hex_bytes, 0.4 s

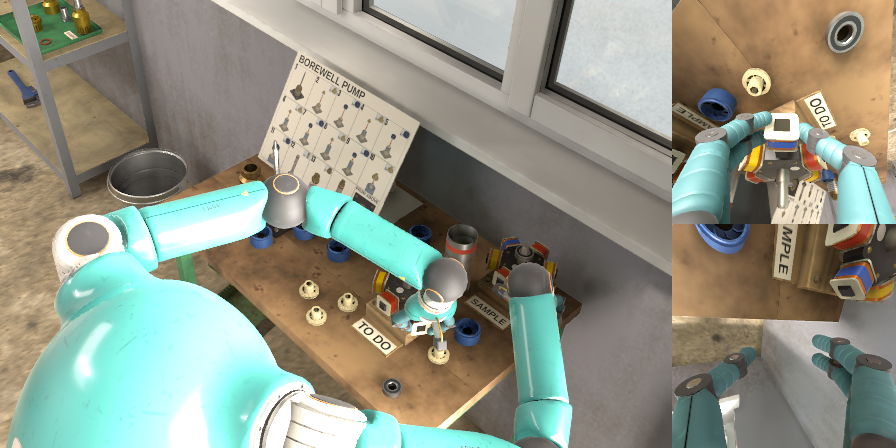R 387 1113 923, 31 89 33, 53 -45 72, 62, tips 0 -40 145, 12 39 147, -12 39 147. L 162 1114 936, -7 92 38, -99 -2 -13, 27, tips 0 22 144, 12 -21 146, -12 -24 146. Base. Camera 1960, 0 67 74, 100 0 0

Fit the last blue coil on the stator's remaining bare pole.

8008008008008008008198008008008008008008008008007A67F282C8837EC7B2E6580080D80D80080080080080D800800800800
